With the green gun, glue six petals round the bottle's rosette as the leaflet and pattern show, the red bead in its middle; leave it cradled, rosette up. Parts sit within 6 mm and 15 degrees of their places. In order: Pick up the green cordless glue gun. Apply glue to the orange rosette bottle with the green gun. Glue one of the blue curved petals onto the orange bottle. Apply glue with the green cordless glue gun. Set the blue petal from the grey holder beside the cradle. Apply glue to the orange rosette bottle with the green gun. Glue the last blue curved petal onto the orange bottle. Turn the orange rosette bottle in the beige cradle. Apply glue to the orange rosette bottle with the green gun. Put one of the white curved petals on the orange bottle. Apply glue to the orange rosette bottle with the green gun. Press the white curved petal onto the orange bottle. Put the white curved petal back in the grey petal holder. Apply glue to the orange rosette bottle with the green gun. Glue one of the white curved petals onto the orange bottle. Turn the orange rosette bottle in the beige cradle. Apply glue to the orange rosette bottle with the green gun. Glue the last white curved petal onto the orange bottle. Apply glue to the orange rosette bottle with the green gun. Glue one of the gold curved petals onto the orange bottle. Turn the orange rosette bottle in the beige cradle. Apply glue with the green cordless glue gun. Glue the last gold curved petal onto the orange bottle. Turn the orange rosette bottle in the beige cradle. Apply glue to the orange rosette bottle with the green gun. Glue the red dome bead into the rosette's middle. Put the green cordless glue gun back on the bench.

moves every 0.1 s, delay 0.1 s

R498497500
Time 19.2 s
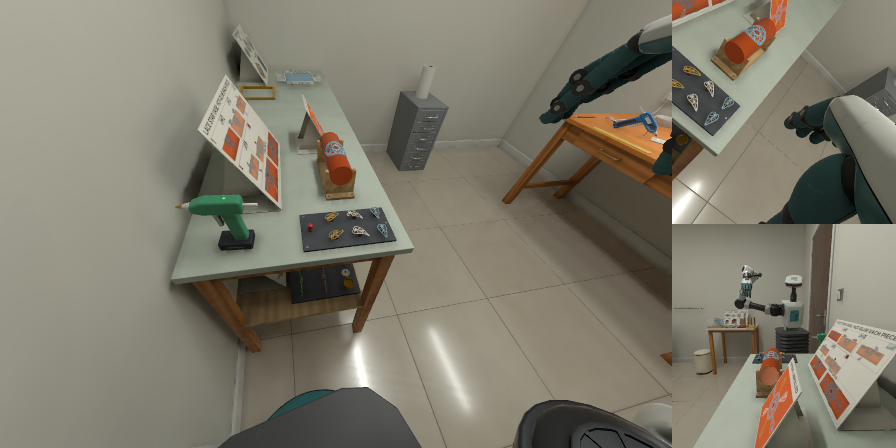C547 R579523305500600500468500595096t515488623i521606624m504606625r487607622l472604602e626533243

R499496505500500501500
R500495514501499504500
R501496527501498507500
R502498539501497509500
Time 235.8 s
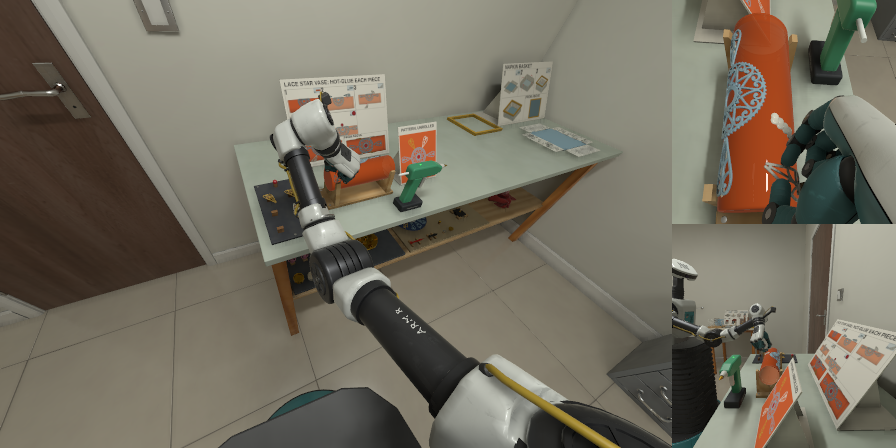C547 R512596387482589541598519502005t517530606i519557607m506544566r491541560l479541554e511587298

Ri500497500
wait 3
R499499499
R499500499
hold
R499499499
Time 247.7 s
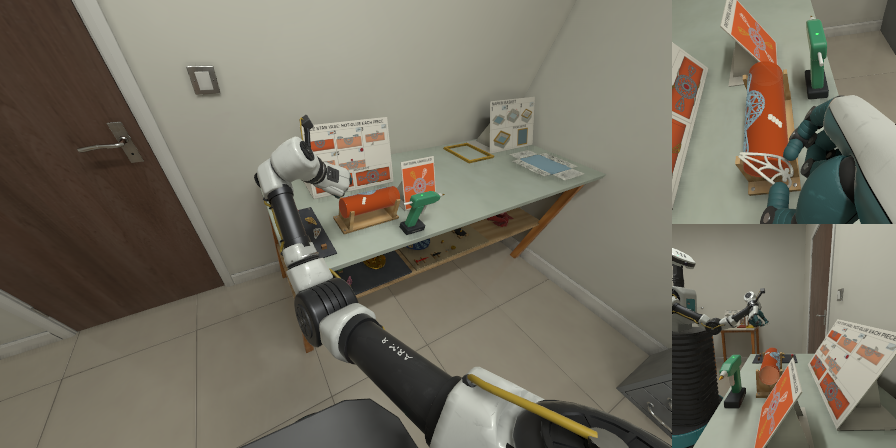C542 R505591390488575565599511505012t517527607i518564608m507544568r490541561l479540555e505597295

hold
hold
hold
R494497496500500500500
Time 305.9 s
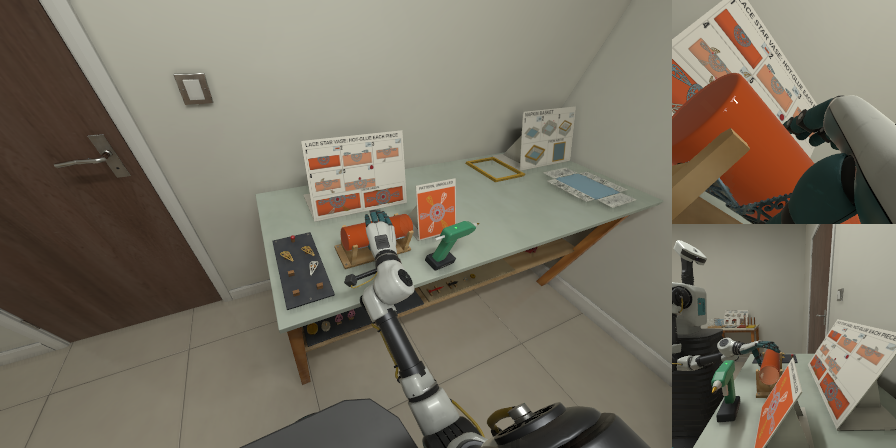C543 R536624371509561579479424561096t515489623i521600626m504603625r487604622l472602603e559634246

R498491491
R497486485
R497483482500499500500
R497485484
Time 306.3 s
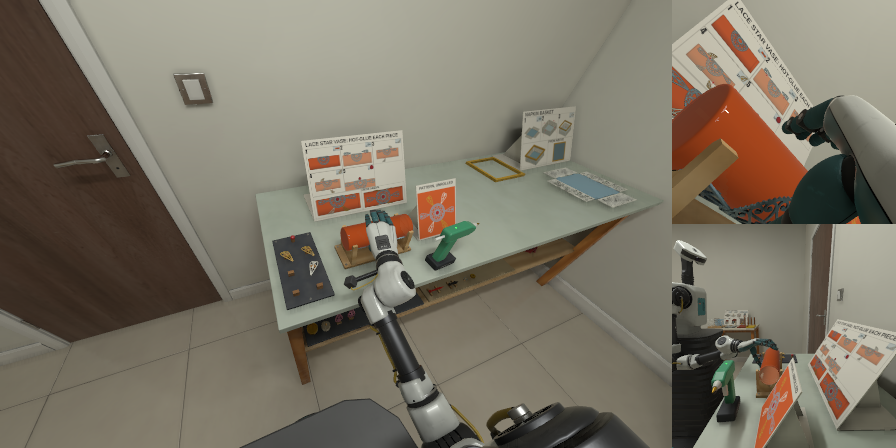C543 R536620368509561579479424561095t515491623i521600626m504603625r487604622l472602603e558635244

R498491490
hold
hold
R499498500
hold
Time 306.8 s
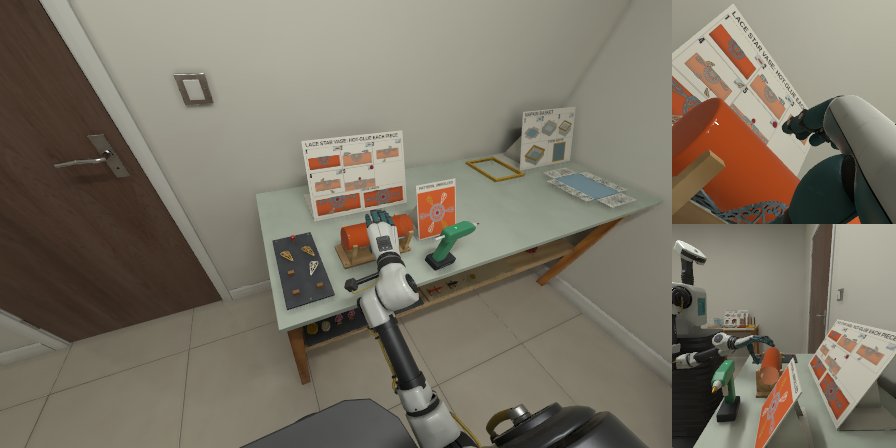C543 R535618365508561579478424561096t515491623i521600626m504603625r487604622l472602603e557635241

R500495496499500502500
R500493491498500505500
R501490484497500513500
R502489480495501523500
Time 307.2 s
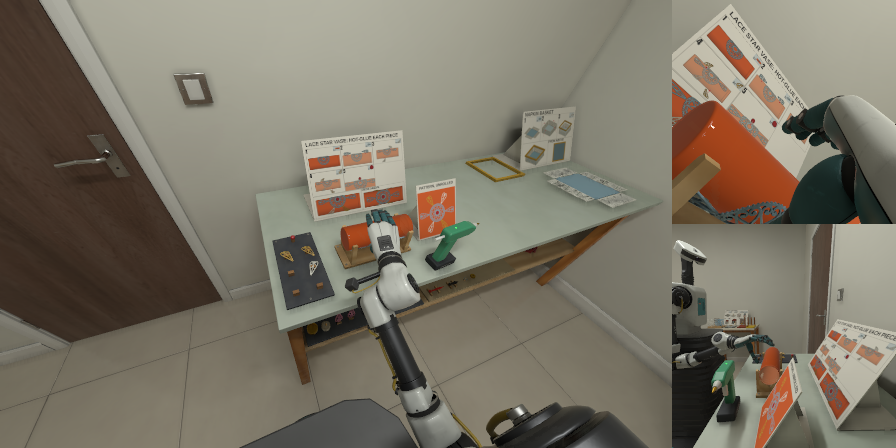C543 R535617363506562578481424562096t515491623i521600626m504603625r487604622l472602603e557635240

R501490481493502526500
R499494486494502522500
R498497491496502514500
hold
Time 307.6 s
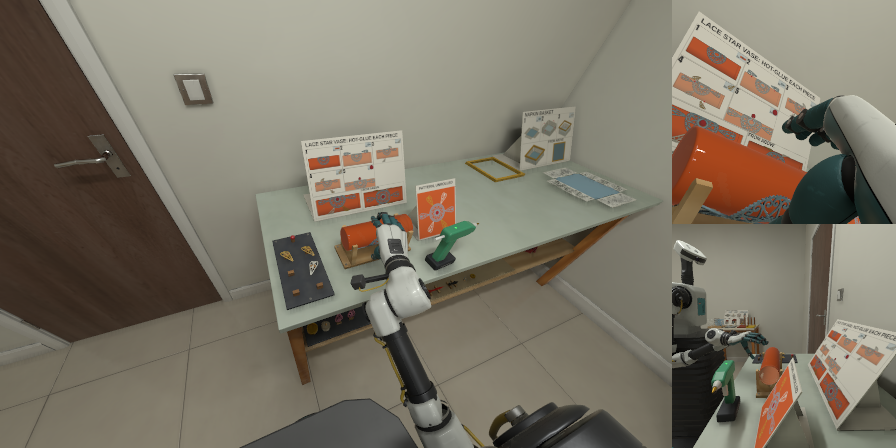C543 R535614356486567573507427568096t515491623i521601626m504603625r487604622l472602603e560634236

hold
hold
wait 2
B499503493
B498510479
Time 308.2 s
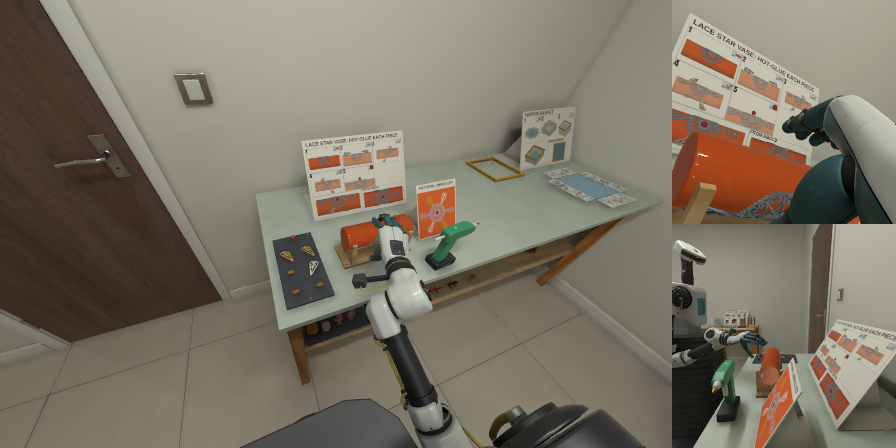C543 R535614356485567573510428569096t515491623i521601626m504603625r487604622l472602603e560634235

B497519462
B497526448
B496531438
B496533433
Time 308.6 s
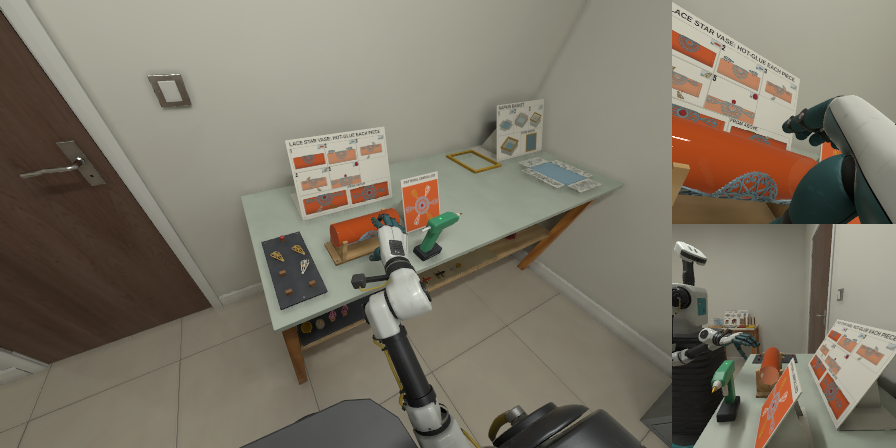C543 R534614355485567573510428569096t515491623i521601626m504603625r487604622l472602603e558635235

B496532434
B497529440
B497524451
B497516466
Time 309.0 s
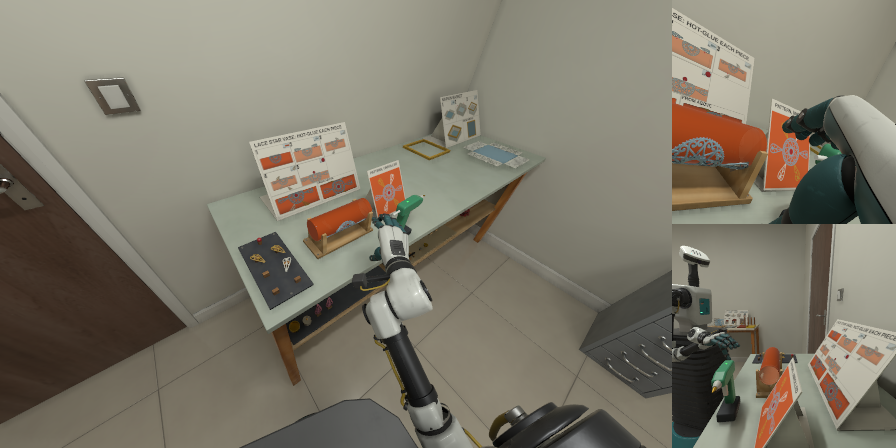C542 R535614356485567573510428569096t515491623i521601626m504603625r487604622l472602603e560634236

B499507484
hold
hold
hold
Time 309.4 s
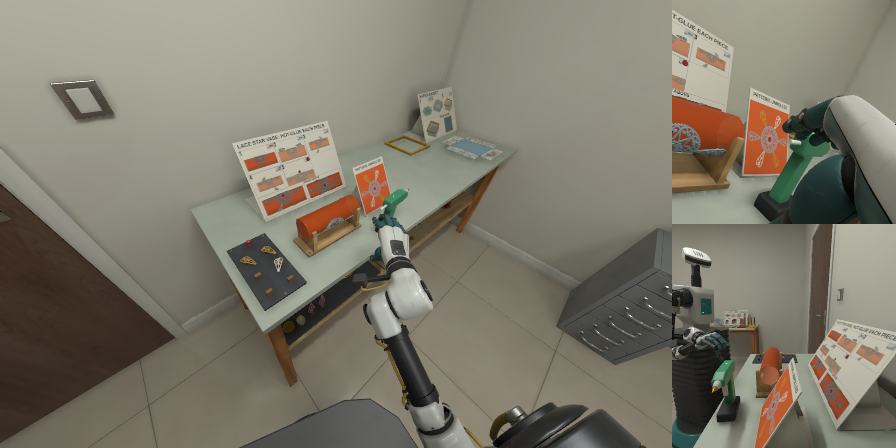C543 R535614356485567573510428569096t515491623i521601626m504603625r487604622l472602603e561634236

hold
hold
hold
hold
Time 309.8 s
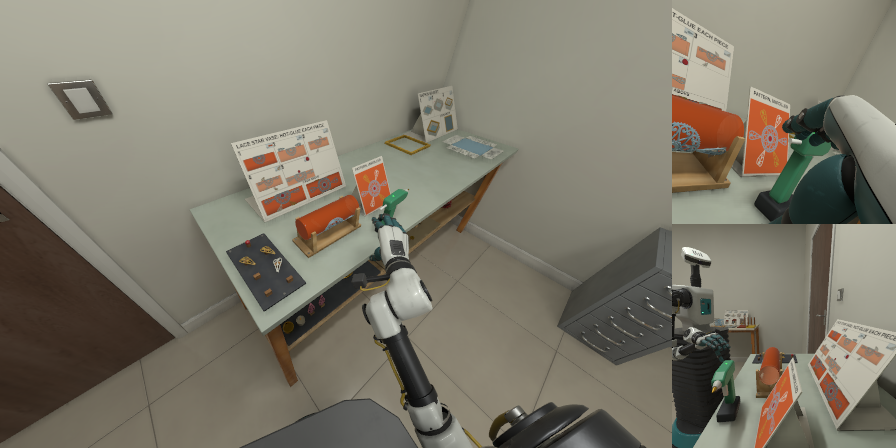C543 R535614356485567573510428569096t515491623i521601626m504603625r487604622l472602603e560634235

hold
R504499505499502505500t500509501i500494500m500490500r500491500l500496503
R509499513497503511500i500491499m500488500r500488500l500494503
R519499525495506521500i500491499m500494500l500493503
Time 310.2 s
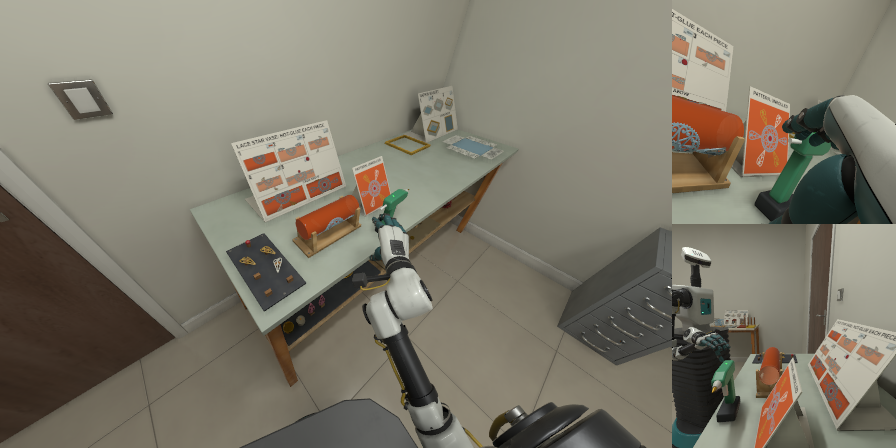C543 R535614356484567572512429569093t515493624i521600626m504601625r487602622l472602604e561634236

R528500535493509530500t500505500i500498499m500497500l500495502
R537500542492512537500t500505500i500500501m500498500
R541499544492514541500t500502500i500500501m500498500
R543500545493515545500i500499500
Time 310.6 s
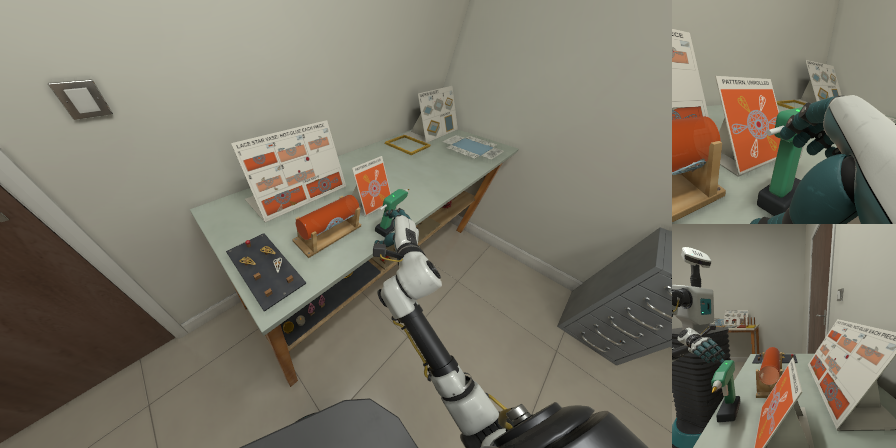C543 R545614369467564569543445571075t515502624i521592625m504592625r487592622l473591609e577628249

R543501545494515547500
R535505540495513542500
R524508533497511532500
R511511521499507519500
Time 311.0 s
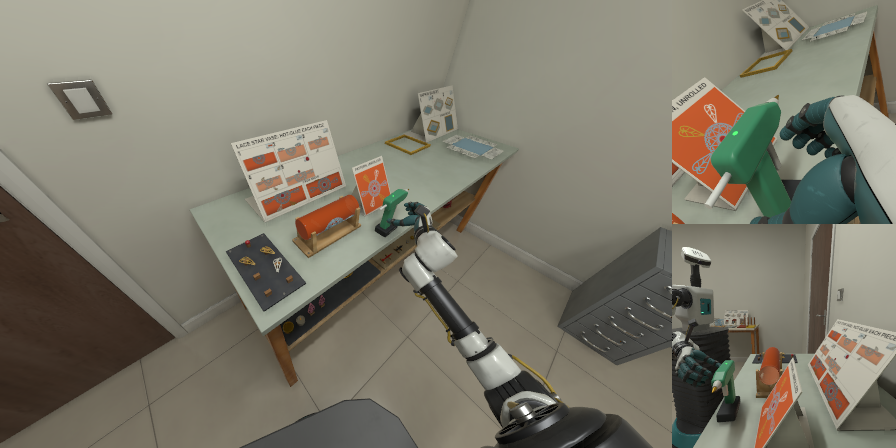C543 R561615386447543573577489563074t515502624i521591625m504591625r487592622l473590609e587619261

R501510511500503509500
R497506503
R498501500
hold
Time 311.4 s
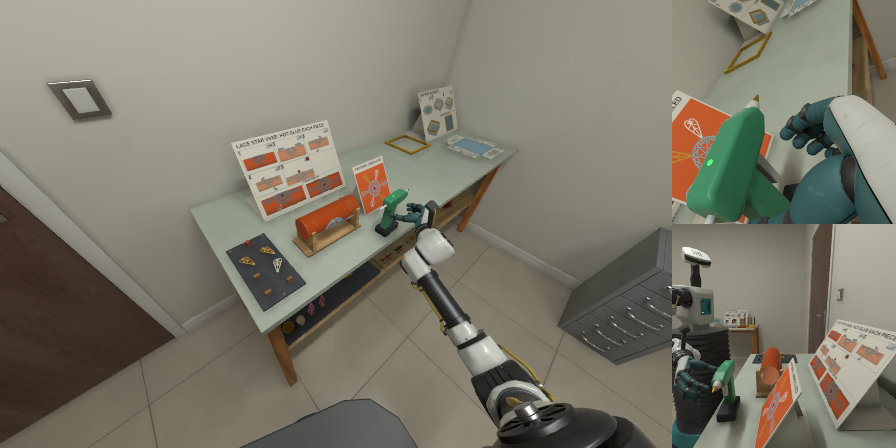C543 R564619393444534576581504558074t515502624i521591625m504591625r487592622l473590609e584621265

hold
R498499501500501500500
R496499503500502500500
R494501505500503500500
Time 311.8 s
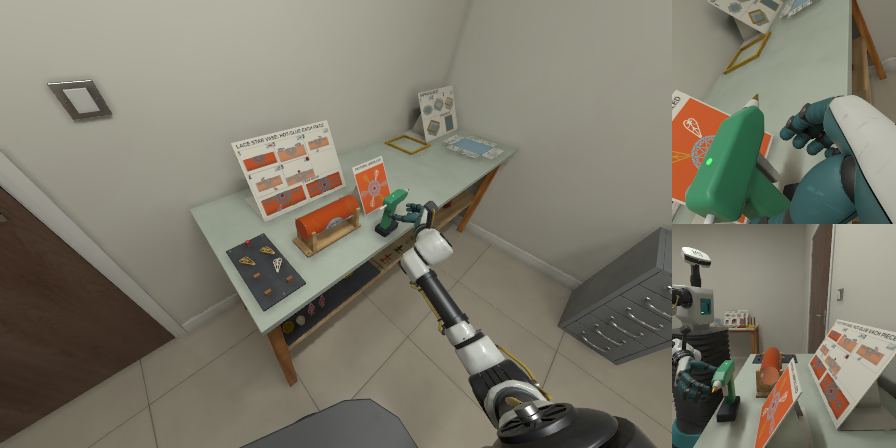C543 R563619393445534576582504557074t515502624i521591625m504591625r487592622l473590609e583621265

R493502507499503499500
R492503509
R491502510500502500500
R491503510
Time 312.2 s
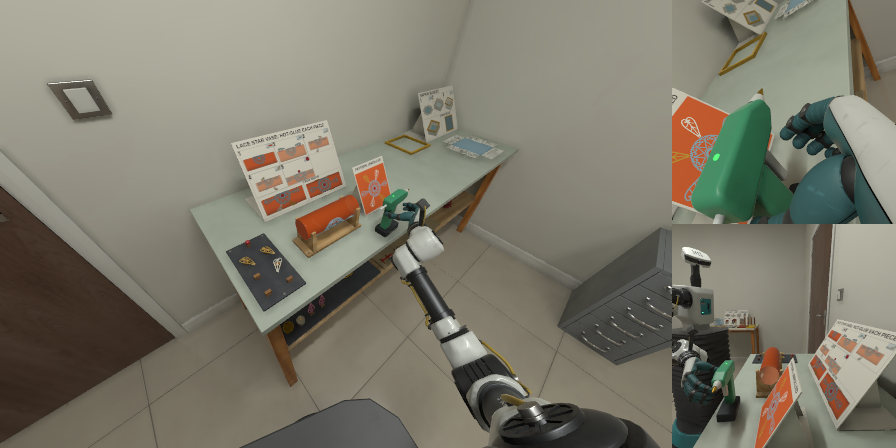C543 R561621397448535578584504555074t515502624i521591625m504591625r487592622l473590609e576623268

R491503510
R493502508
R495501505
R497500502
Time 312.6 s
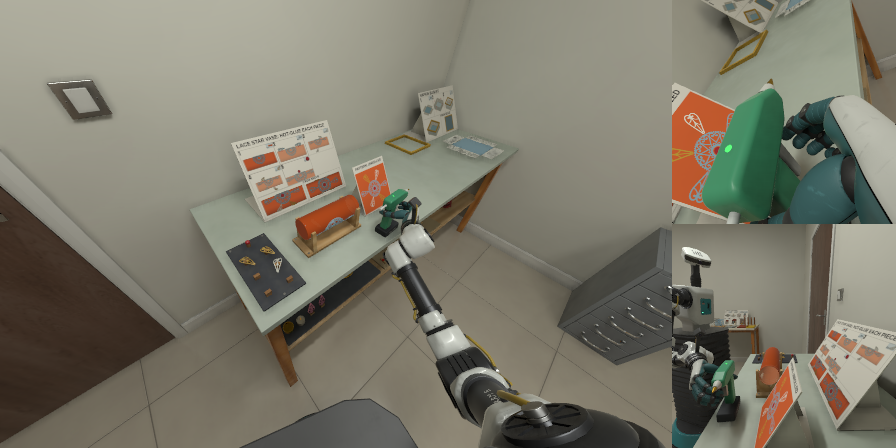C543 R558622401449535578584504554074t515502624i521591625m504591625r487592622l473590609e570624272

hold
hold
Rt500506500i500495500m500495500r500495500l499496500
Rl499496500
Ri500495500m500495500r500495500l499497500
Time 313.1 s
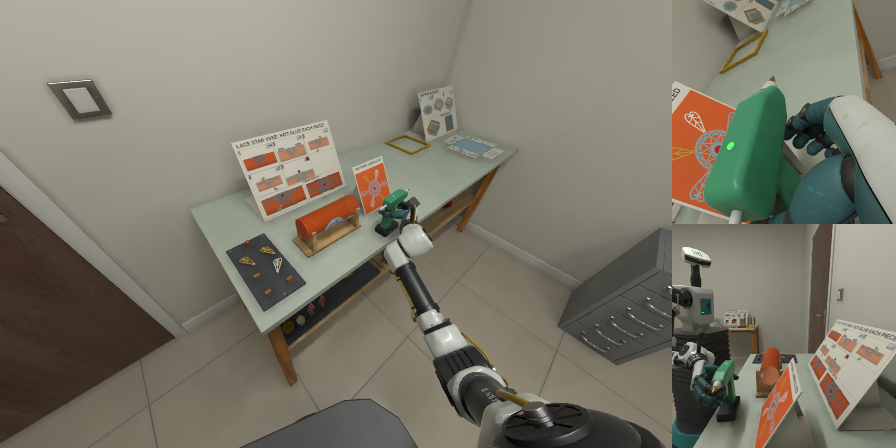C543 R558623401449535578584504554072t515503624i521590625m504590625r487591622l473589609e569624272

Rt499500500i500495500m500495500r500495500l499501499
Rt500499500i500495500m500495500r500495500l499503498
Ri500495500m500495500r500495500l499503498
Ri500495500m500495500r500495500l499508498
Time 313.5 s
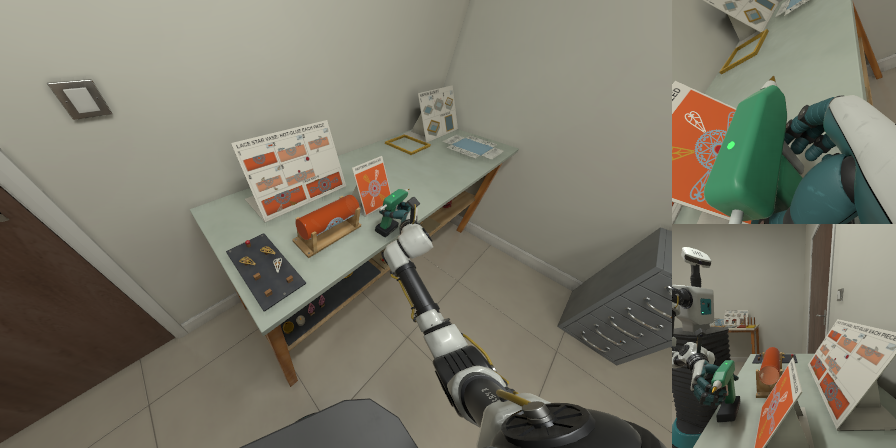C543 R558623401449535578584504554063t515506624i521583625m504583625r487584622l473583611e569624272

Ri500495500m500495500r500495500
Ri500495500m500495500r500495500
Ri500495500m500495500r500495500
Ri500495500m500495500r500495500
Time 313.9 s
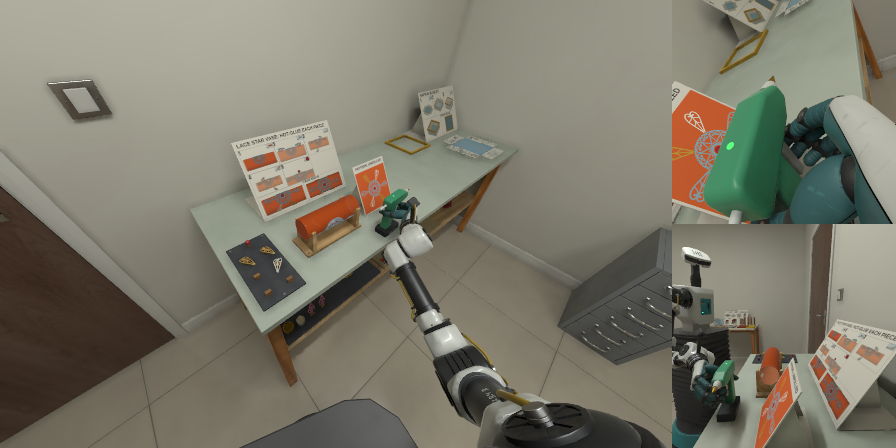C543 R558623401449535578584504554057t515505624i521577625m504577625r487578622l472590609e569624272

Ri500495500m500495500r500495500
Rt500502500i500499500m500501500r500495500
Rt500507500i500499500m500501500
hold
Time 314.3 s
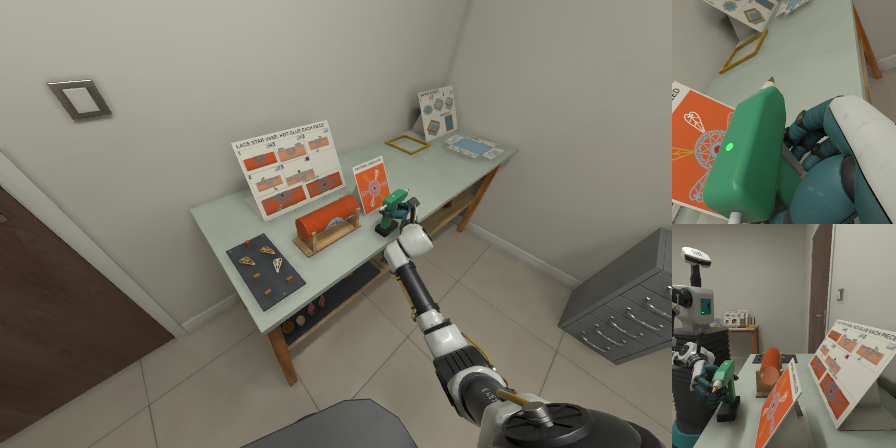C543 R558623401449535578584504554054t515505624i521573626m504573625r487572622l472590609e569624272

Rt500507500i500498499m500498499r500498500
Ri500497499m500498500
Rt500505500
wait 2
R500496499r500498499
R500493499
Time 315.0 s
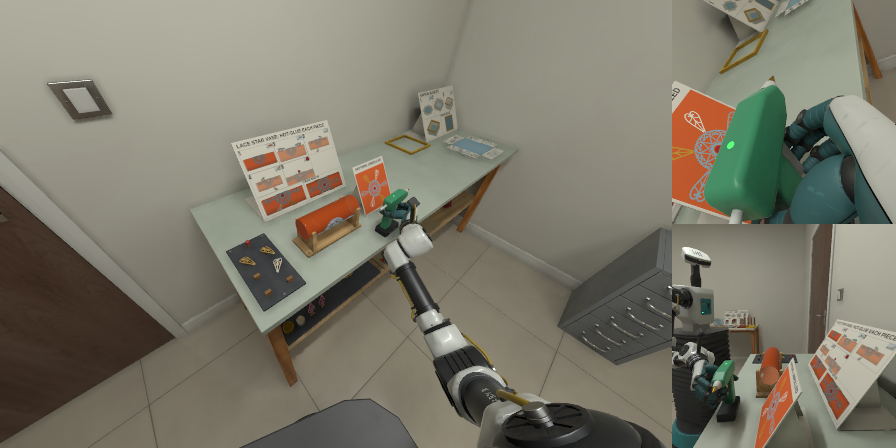C543 R558623401449535578584504554051t515507624i521573625m504574625r487570622l472590609e569624272

R500487499
R499480498
R496475497498497500500
R492474494495494501500
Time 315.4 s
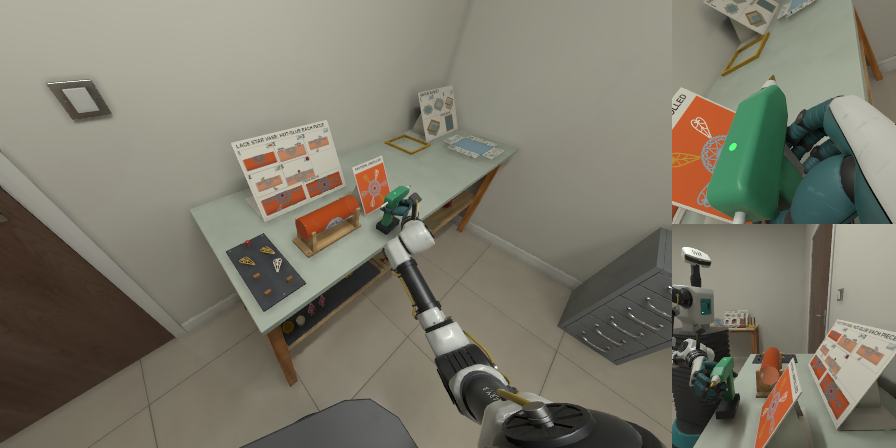C543 R558618401448535578584504554051t514507624i521573625m504573625r487570621l472590609e569623273

R486477491492489501500
R480483487488485501500
R476487486486481501500
R475489484485479501500
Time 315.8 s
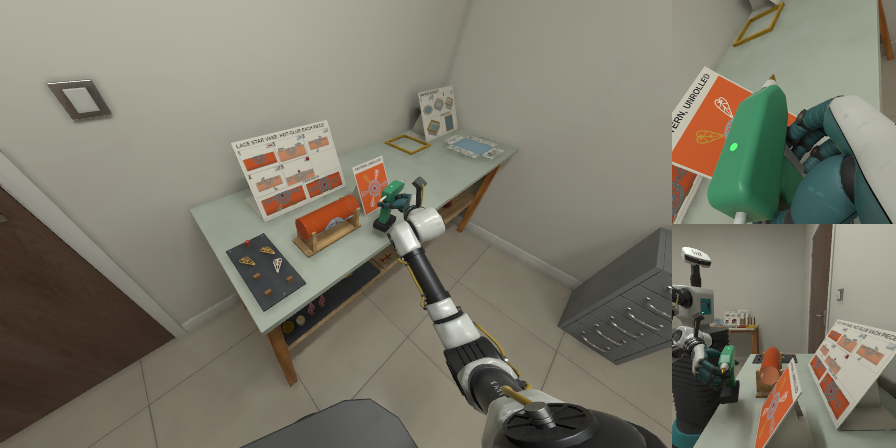C543 R551612397436543564575513565051t514507624i521573625m504573625r487570621l472590609e574620275

R476491483485478501500
R477491483485477501500t502504500r501499500
R477491483485476501500
R478491482486476501500
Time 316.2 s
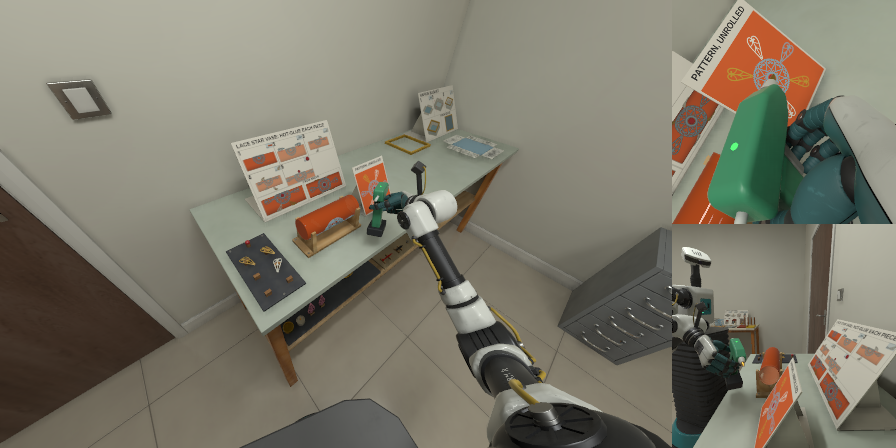C543 R541609390421551533552529580050t515508624i521573625m504574625r487570622l472590609e580614280

R480491481487477502500
R480491481488477504500
R480492480490476505500
R481492479492476506500
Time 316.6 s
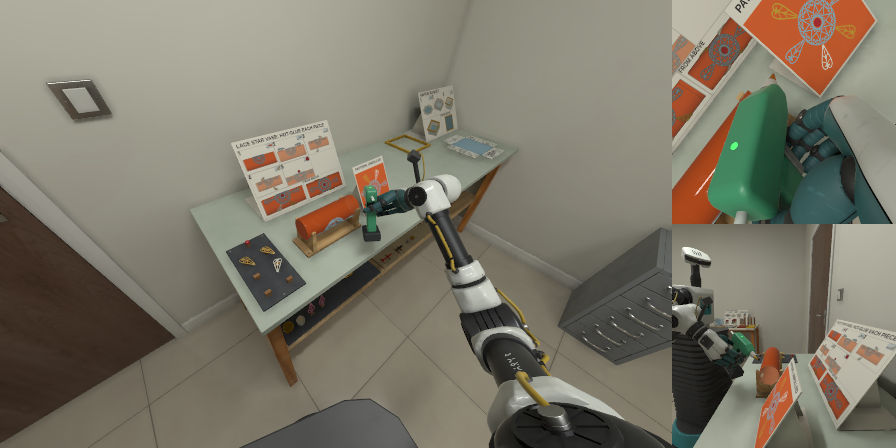C543 R532607382414550497523545586050t515508624i521573625m504574625r487570622l472590609e581607287

R482492479494476507500t502505500i500496500m500497499
R483494480495477507500
R485500484497482506500
R489505489498488505500
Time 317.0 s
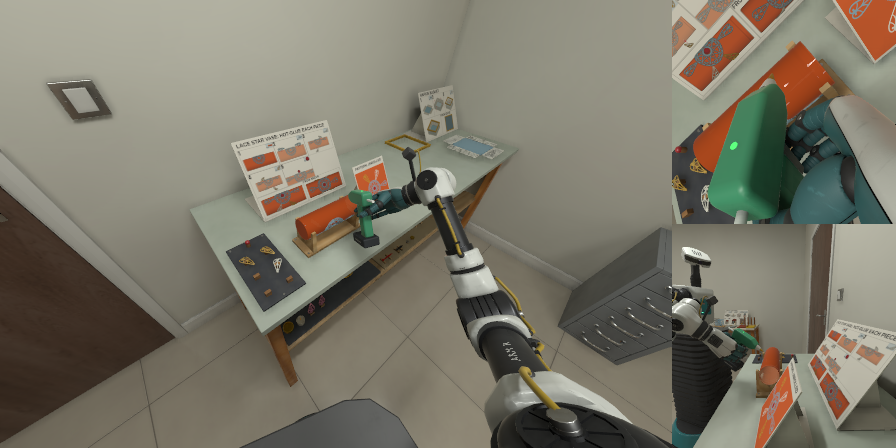C543 R525605373416541466491552585049t515509624i521572625m504573625r487570622l472590609e580604292

R494508493499493502500
R498507497
hold
R500500499
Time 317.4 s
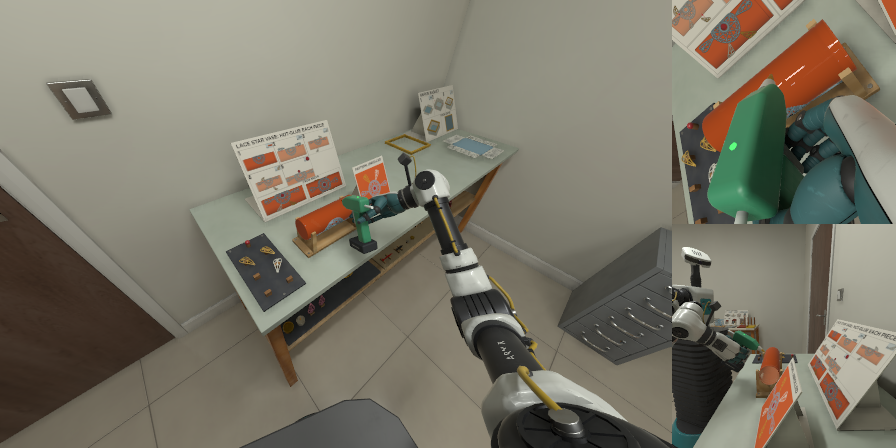C543 R523608371418538458481552583049t515509624i521572625m504573625r487570622l472590609e577604293

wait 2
R499500499
R499503499
R499507499
R499509499
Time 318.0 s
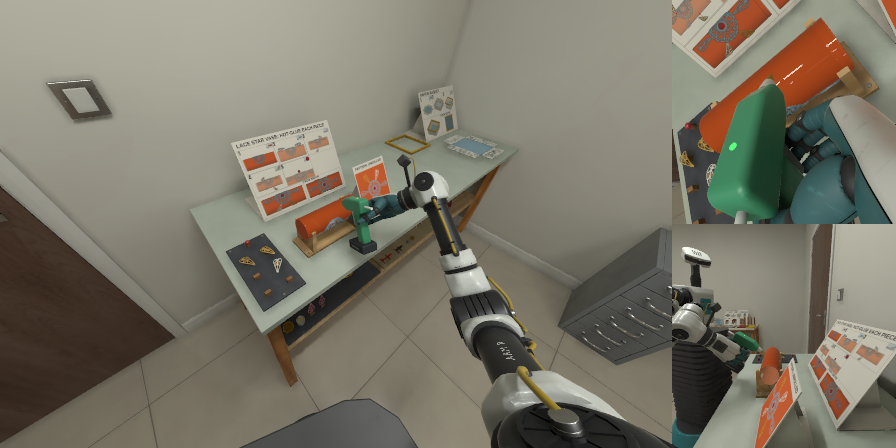C543 R523609371418538458482552583049t515509624i521572625m504573625r487570622l472590609e577605293

R499509500500501501500
R499506500
hold
hold
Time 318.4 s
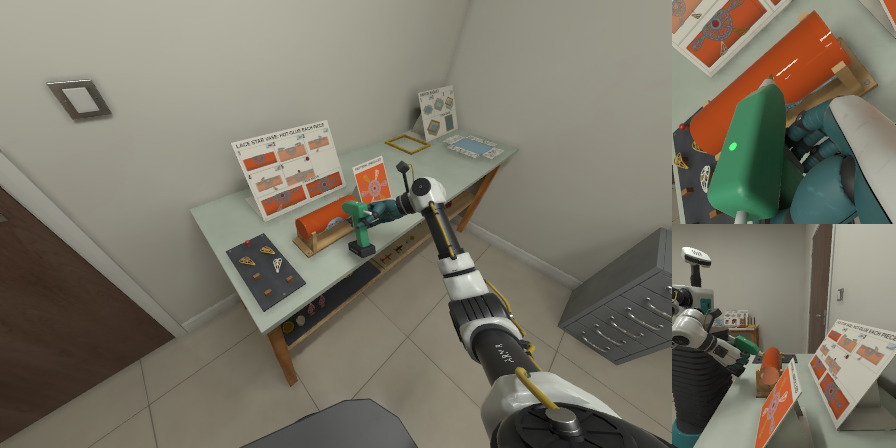C543 R523614371417537459482552583049t515509624i521572625m504573625r487570622l472590609e577606292

hold
Rt503507500r500498499
Rt503511500i500494499m500496499r500497499
R500498497t503514500i500493499m500495499
R500499496499499499500t503513499i500493499
R500499495t502513499i500491499m500493499r500497499
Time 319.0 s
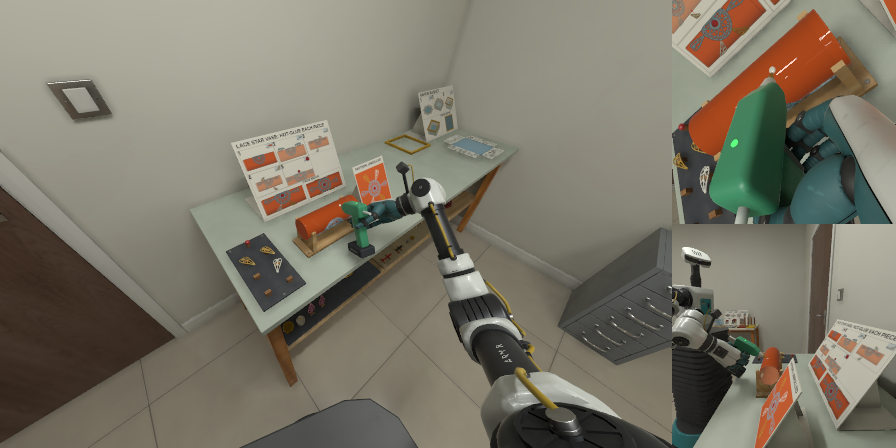C543 R523614371417537459482552583044t516512624i521571625m504572625r487569621l472590609e577606292

R500499495i499490498m500492498
R500500495t502512498
R500500495
R500499495
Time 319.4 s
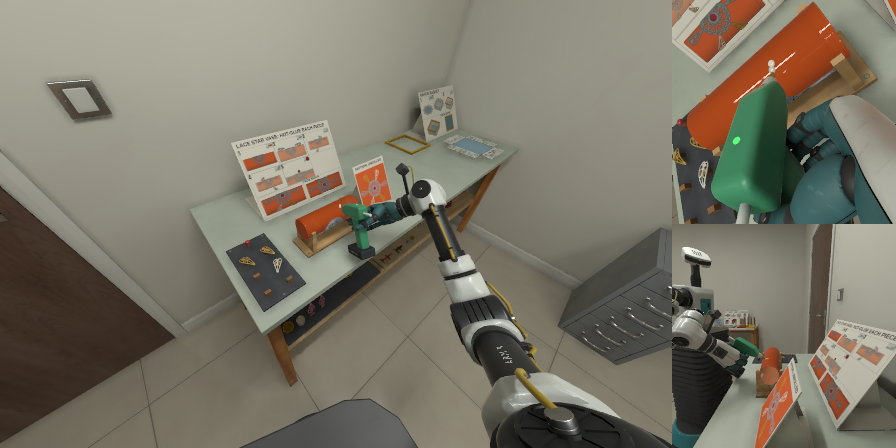C543 R523615369418538458482553583041t516513624i521569625m504570625r487568621l472590609e577607291

R500499495
R500500495
R500501495
R500500495t501513499r501498500
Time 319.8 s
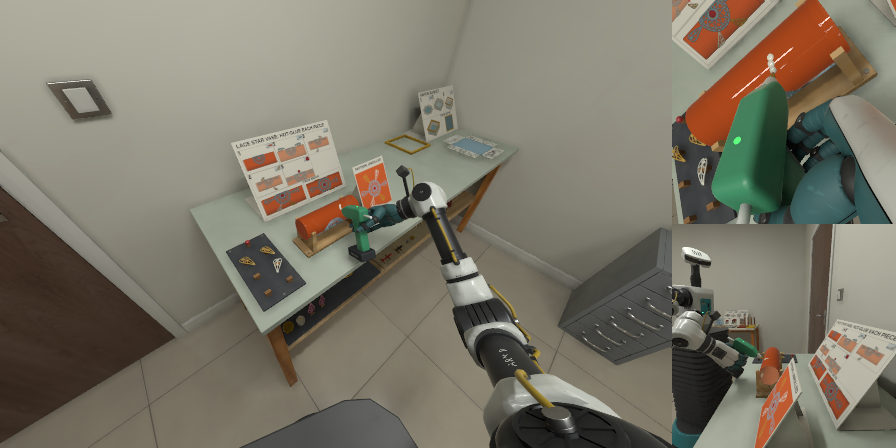C543 R523615368418538458482553583041t516513624i520569625m504570625r487568621l472590609e579607289

R500500495
R500500495
R499501495
R499501496
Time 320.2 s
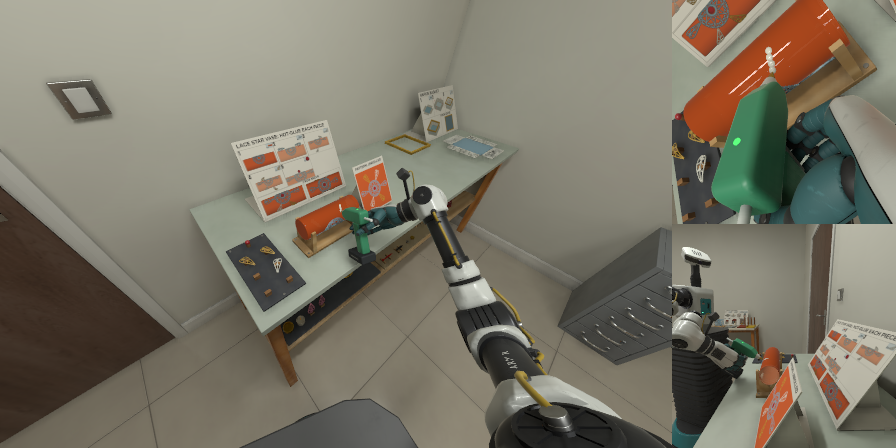C543 R523617367418538458482553583041t516513624i520569625m504570625r487568621l472590609e580608288

R499501496
R499501496
R500500496
hold
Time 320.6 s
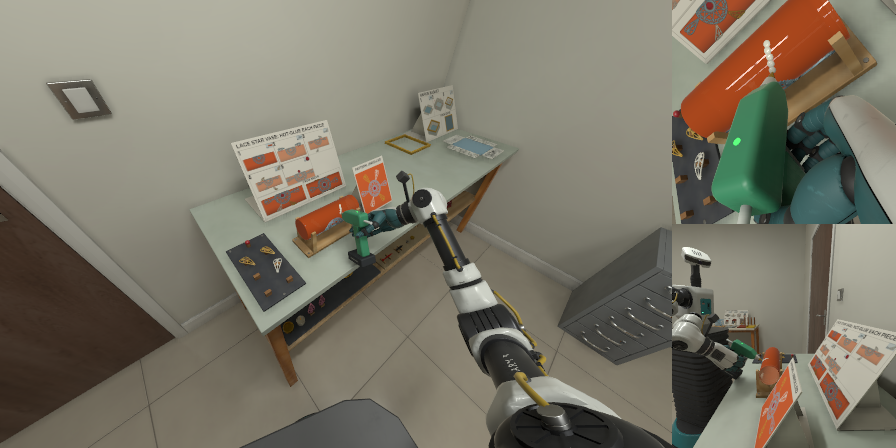C543 R523618365418537458482553583041t516513624i520569625m504570625r487568621l472590609e581608287

hold
R499498499
hold
hold
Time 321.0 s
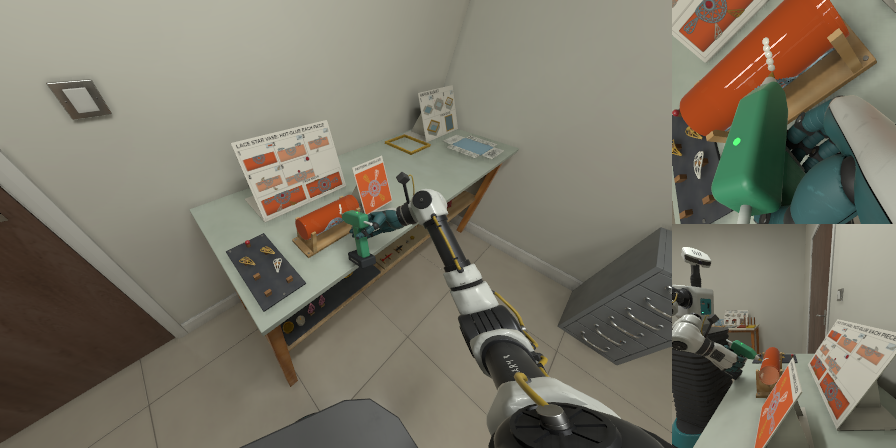C543 R523618365418537458482553583041t516513624i520569625m504570625r487568621l472590609e581609286

R500497498t500507499i500496499m500497499r500499500
R500496497t500499500i500499500m500499500r500499500
R502493496t500498500i500502500m500502500r500502500l500502499
R505489496501501499500t501498500i500503500m500503500r500503500
R511487501503504499500l500499500
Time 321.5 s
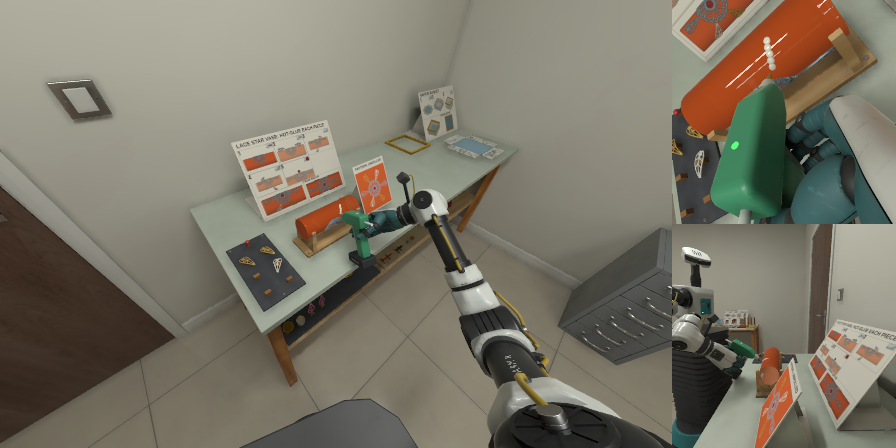C543 R523618364418537458482553583047t514509624i520571626m503572625r487569622l472590609e582608286

R517488509505508499500l500497500
R526493523508514498500l500495501
R532497534511519498500t502501500m500498499l500492500
R535500541513521498500i500498499r501499499l499496499
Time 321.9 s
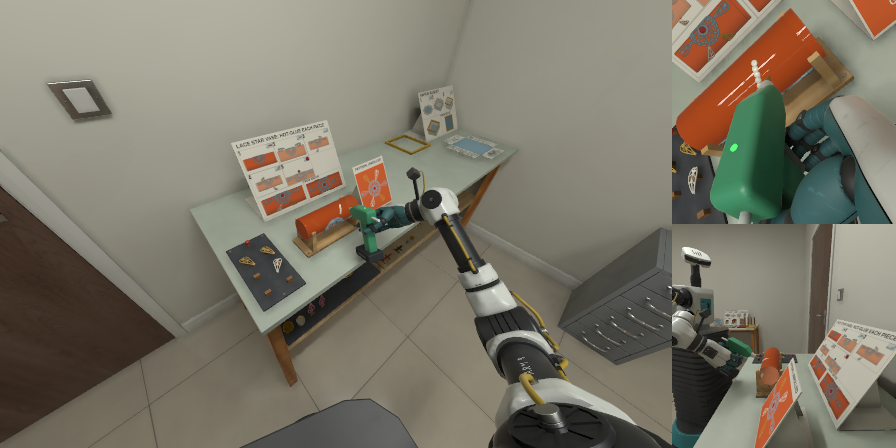C543 R530614369414542469492548588051t515509624i521574626m503575625r487573622l473583611e588605284

R537501543514522498500i500497499l500498498
R538502542514523499500t502502500m500498499l499502499
R539502541515523500500i499497500m500497500
R539502541516523500500r500498500
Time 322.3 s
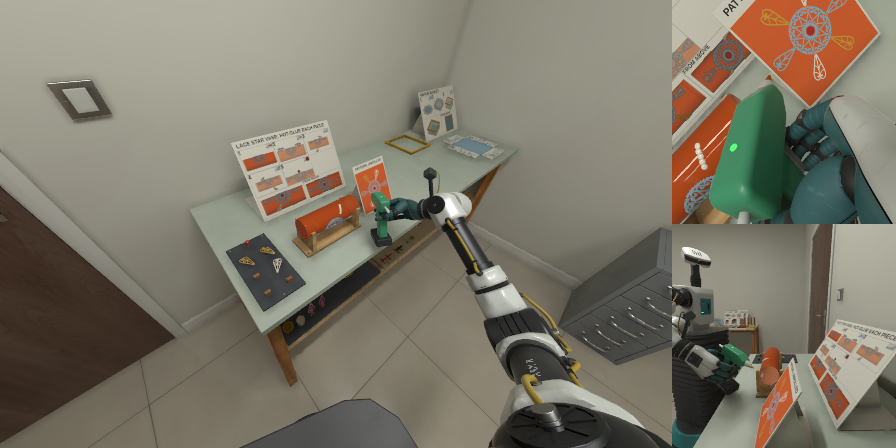C543 R544616387411546503519531593050t515508624i521573625m503574625r488572621l473579610e591604282

R538502539516522500500t501503501
R534504534515520500500
R528507527513517500500
R518511517509512500500i500497499
